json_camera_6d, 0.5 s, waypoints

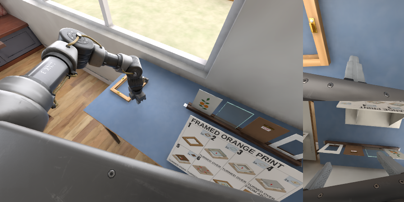R 527 43 379, 0 55 84, -97 -22 14, 110. L -83 6 835, 0 54 84, 62 66 -42, 0. Base. Camera 745, 0 -55 -84
{"right": {"position": [0.527, 0.043, 0.379], "rotation": [-0.257, 0.810, -0.527, -0.966, -0.216, 0.140], "gripper": 0.110}, "left": {"position": [-0.083, 0.006, 0.835], "rotation": [0.784, -0.520, 0.338, 0.620, 0.660, -0.425], "gripper": 0.000}, "base": [0.000, 0.000, 0.000]}

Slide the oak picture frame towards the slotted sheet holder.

{"right": {"position": [0.527, 0.043, 0.379], "rotation": [-0.258, 0.810, -0.527, -0.966, -0.217, 0.140], "gripper": 0.110}, "left": {"position": [-0.113, -0.062, 0.859], "rotation": [0.612, -0.662, 0.432, 0.791, 0.515, -0.331], "gripper": 0.050}, "base": [0.000, 0.000, 0.001]}
